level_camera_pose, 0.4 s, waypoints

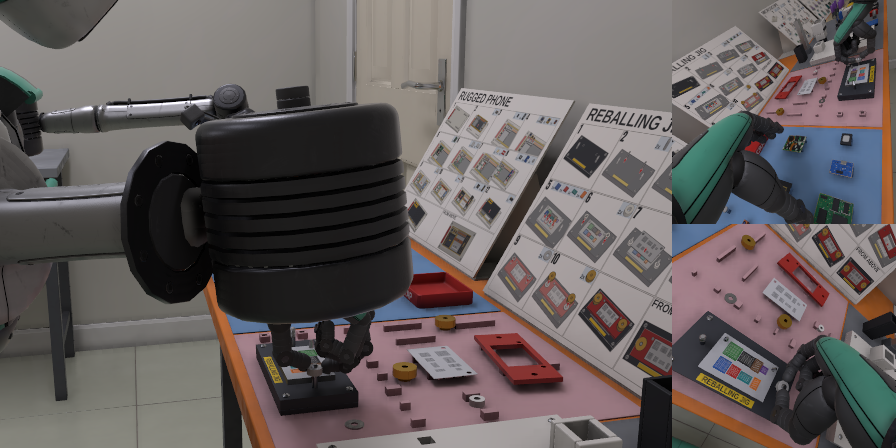R -21 307 719, -19 98 -4, 96 19 23, 3, tips 17 34 106, 18 59 107, 6 44 68, -10 41 61, -22 40 56. L -66 245 1072, 7 96 -29, -79 23 57, 96, tips 15 12 123, 21 -106 124, 4 -106 125, -13 -107 122, -28 -104 102. Base. Camera 335, 0 21 98, 100 0 0
R495577430481598496596519523003t500500500i500500500m500500500r500500500l500500500 L483561518507596471421523557096t500500500i500500500m500500500r500500500l500500500 B500500500

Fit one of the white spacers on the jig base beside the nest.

R495581430481598496596519523001t500501499i500498499
